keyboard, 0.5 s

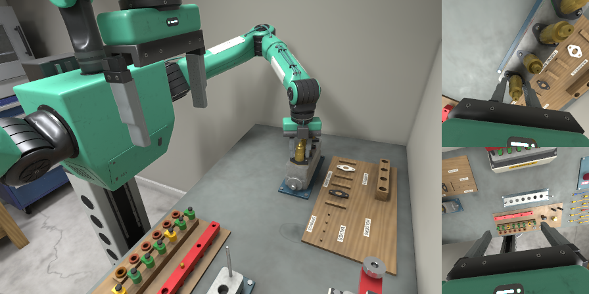R -72 117 299, 0 100 0, -49 0 -87, 110. L 218 450 702, 0 100 0, 99 0 -15, 38. Base. Camera 592, -5 50 87, 100 9 0

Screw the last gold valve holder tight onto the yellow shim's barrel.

L> q1 x18
